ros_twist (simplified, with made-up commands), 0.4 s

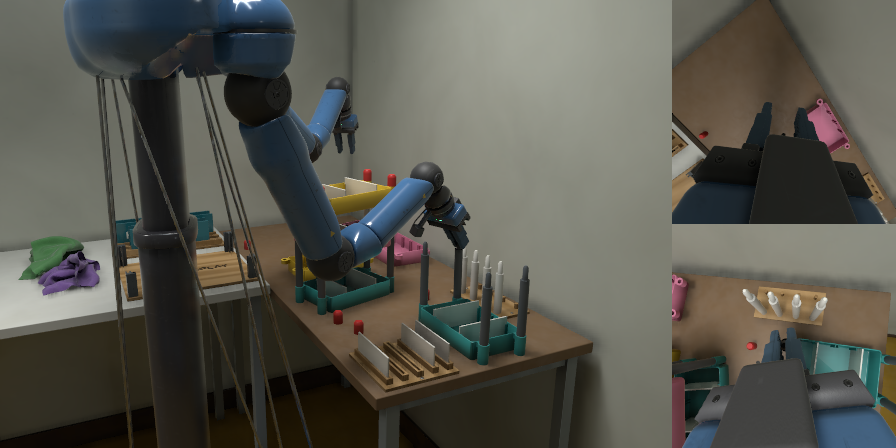R 573 102 195, 52 32 -79, 54 -84 1, 10. L 409 788 333, 18 30 -94, 86 -51 0, 34. Base. Camera 40 -1262 636, 15 95 -27, 99 -16 -1

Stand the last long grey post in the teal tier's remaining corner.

right_twist: {linear: {x: 0.000, y: 0.000, z: 0.035}, angular: {x: 0.00, y: 0.00, z: 0.00}}
right_gripper: {position: 0.000}
left_twist: {linear: {x: 0.000, y: 0.000, z: 0.000}, angular: {x: 0.00, y: 0.00, z: 0.00}}
left_gripper: {position: 0.034}
cmd_vel: {linear: {x: 0.000, y: 0.000}, angular: {z: 0.000}}
